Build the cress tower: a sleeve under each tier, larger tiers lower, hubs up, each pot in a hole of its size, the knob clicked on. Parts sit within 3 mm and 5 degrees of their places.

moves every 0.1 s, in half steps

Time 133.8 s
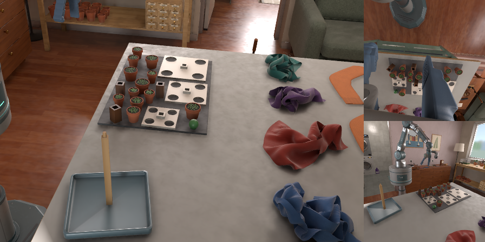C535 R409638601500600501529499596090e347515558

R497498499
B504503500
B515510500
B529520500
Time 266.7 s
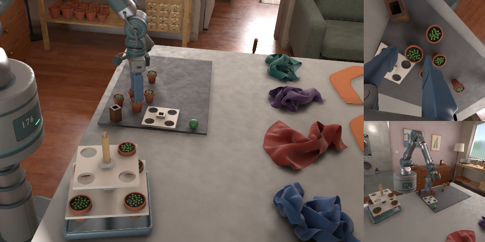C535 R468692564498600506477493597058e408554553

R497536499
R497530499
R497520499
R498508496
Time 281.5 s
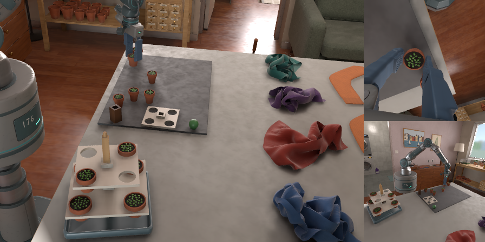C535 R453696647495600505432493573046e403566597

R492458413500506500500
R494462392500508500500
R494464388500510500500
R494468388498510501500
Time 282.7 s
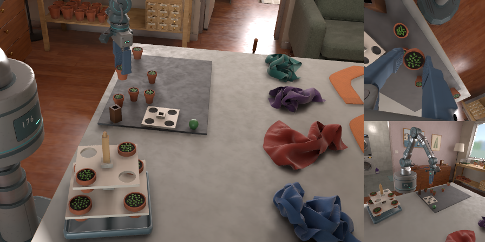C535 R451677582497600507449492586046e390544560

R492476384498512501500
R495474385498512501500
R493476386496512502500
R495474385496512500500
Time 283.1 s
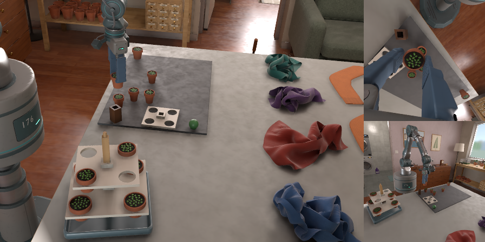C535 R450673559497600508457492590046e386541550

R495476385497512499500
R494476384497512499500
R494478384498512501500
R496476383498512501500
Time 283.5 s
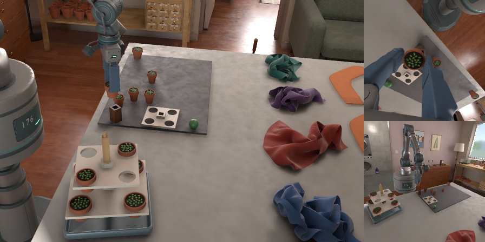C535 R449669536498600507464492593046e382539541

R495476385498512501500
R495478385498512501500
R495478385498512501500
R496478383498510501500
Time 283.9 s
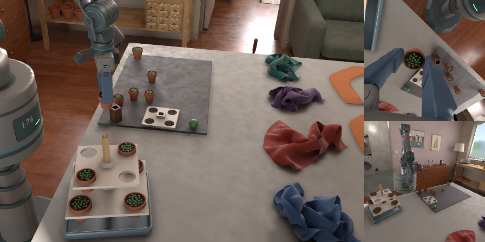C535 R448665516498600508471492595046e381540533

R494480384496510500500
R495480385496512502500
R495480385498512501500
R497482384498510501500
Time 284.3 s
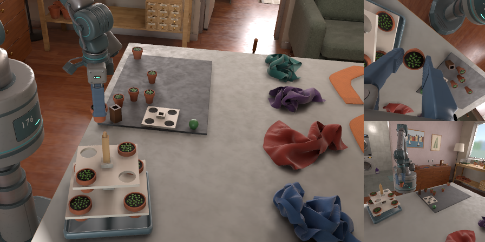C535 R448661490499600508480492598046e382542525

R495484385497510499500
R496486387497510499500
R496490392498508501500
R495496410498506501500
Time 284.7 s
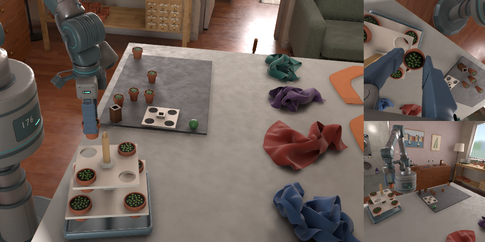C535 R447658470500600508485492599046e384546514

R495502434498504501500
R497500466
hold
hold
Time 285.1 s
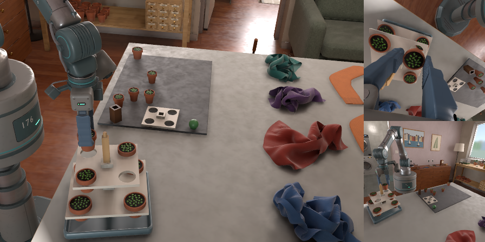C535 R447659458499600508488492599046e386549509

hold
hold
hold
R499498503
R501498506
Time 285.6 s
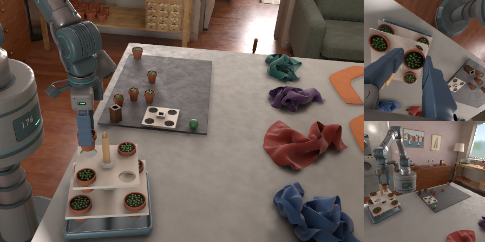C535 R447659458499600507488493599046e386549509

hold
hold
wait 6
R497516504
R495536504
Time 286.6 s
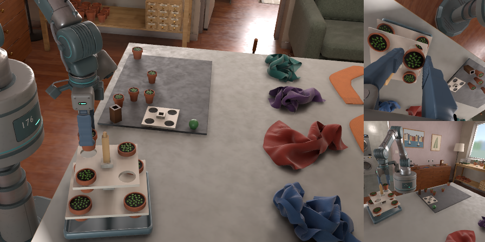C535 R447660458499600507488493599046e386549509

R495550504
R497544504
R497532504
R497520504
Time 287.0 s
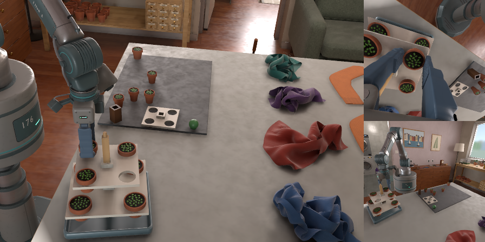C535 R447669459499600507488492599046e389552507

R499508503
hold
hold
hold
R499496503500500500512
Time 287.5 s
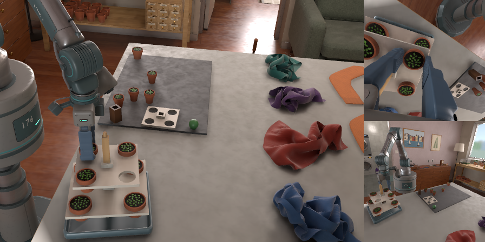C535 R447671459499600507488493599046e389552506

hold
hold
hold
R497494504
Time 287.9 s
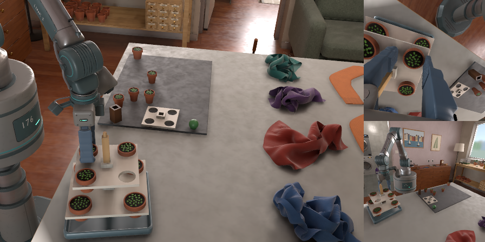C535 R447671459499600507488492599058e389552506

R498476510
R499460522
R501462559499498498500
R502478594500494500500
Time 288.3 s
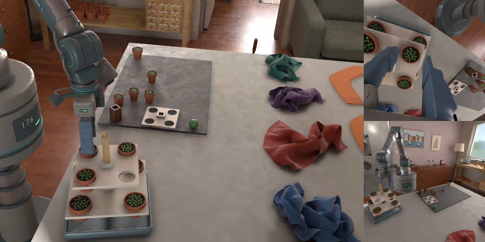C535 R447666461499600507488493599058e387549511

R502492618500492500500
R506500621500490500500
R504504622500490500500
R504506622500490500500
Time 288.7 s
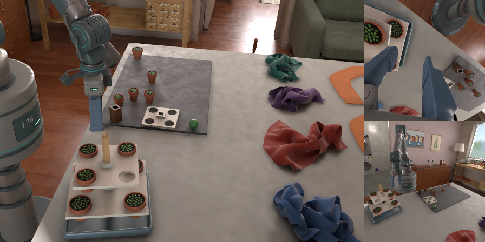C535 R448665487499600506481494598058e384543523

R504506622502490499500
R504508622502490499500
R506508621502490499500
R504510622503490501500
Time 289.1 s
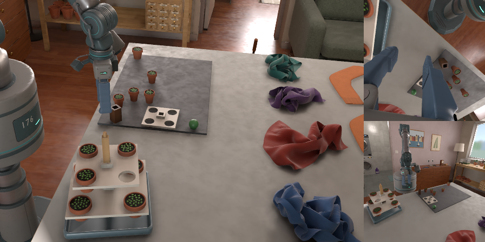C535 R449667511498600506474494596058e383541533

R504510622503490501500
R503510620502488499500
R503512620502488499500
R505512619502488499500
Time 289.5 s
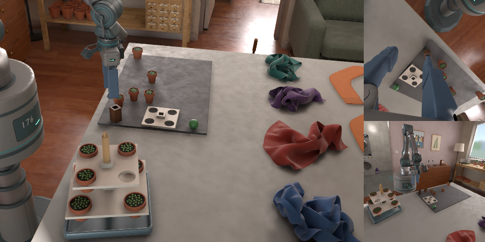C535 R450670535498600505467494594058e383540541

R506512621503490501500
R506512621502490499500
R506512621504488498500
R505512619504488498500
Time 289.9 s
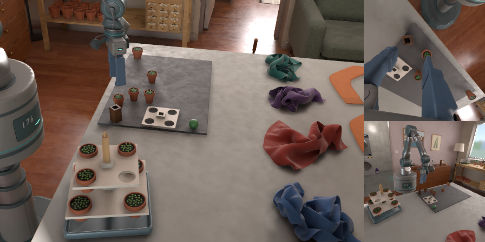C535 R451672559497600505460494591058e386541550

R507512618502488499500
R505514619502488499500
R505512619503488501500
R505512619503488501500
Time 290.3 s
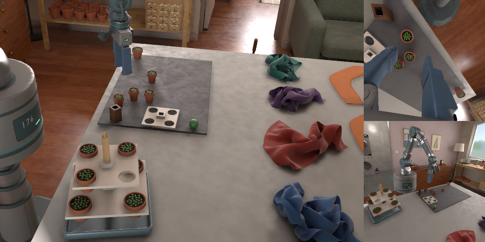C535 R452675583496600505452494588058e390544561

R507512618504488498500
R505514619504490498500
R504514617502490499500
R505514619502490499500
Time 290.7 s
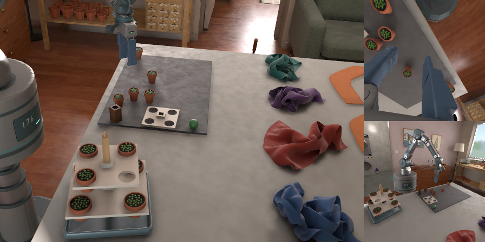C535 R453678607496600505446494584058e394548572

R505514619503488501500
R507514618503488501500
R507514618502490499500
R505516619502490499500
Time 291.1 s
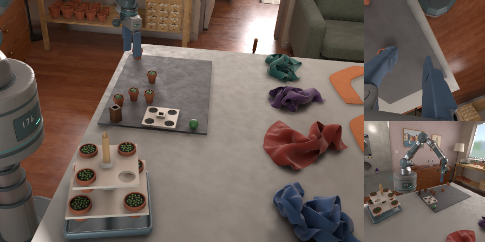C535 R454681631495600504440494579058e398556585

R505516619502490499500
R507516618504490498500
R506518616504492498500
R503518611502492499500
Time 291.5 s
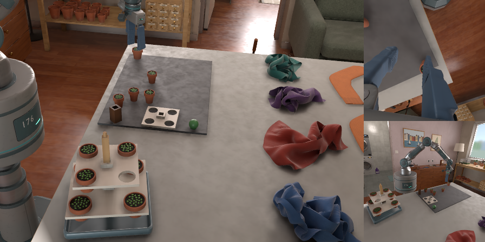C535 R455685654495600504434494575058e401566599

R503518591502494499500
R503514567502496499500
R501508535
hold
